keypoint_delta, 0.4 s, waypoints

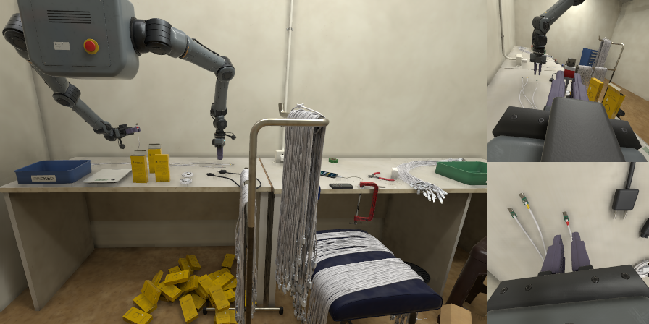R -138 373 1440, 0 100 0, -10 0 -100, 16. L -641 209 1442, 93 -21 -32, -32 0 -95, 15. Base. Camera 440, 0 27 96, 100 -2 0

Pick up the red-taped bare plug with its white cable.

R499507500500500500501500500 L500500500505500514495500486 B500500500
